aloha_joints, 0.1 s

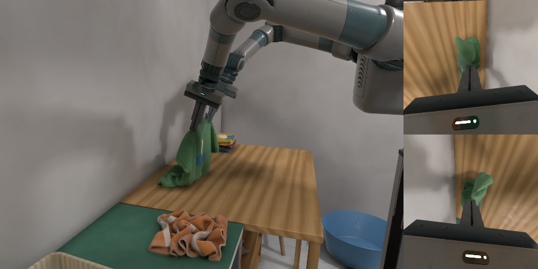R joints 108 30 -125 104 -99 42 -10, 683 -106 1006, 34 23 -91, -94 5 -34, 2. L joints 108 30 -125 104 -99 42 -11, 683 105 1007, 34 -24 -91, 94 4 34, 3. Torso joints 783. Base. Camera 333 1152 1254, 28 -93 -24, -96 -30 1
[1.887, 0.519, -2.187, 1.815, -1.725, 0.728, -0.194, 0.02, 1.885, 0.519, -2.184, 1.818, -1.736, 0.738, -0.183, 0.02, 0.783, 0.000, 0.000, 0.000]

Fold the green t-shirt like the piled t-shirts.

[1.819, 0.551, -2.181, 1.922, -1.909, 0.746, -0.032, 0.00, 1.810, 0.552, -2.167, 1.923, -1.915, 0.771, -0.036, 0.03, 0.783, 0.000, 0.000, 0.000]
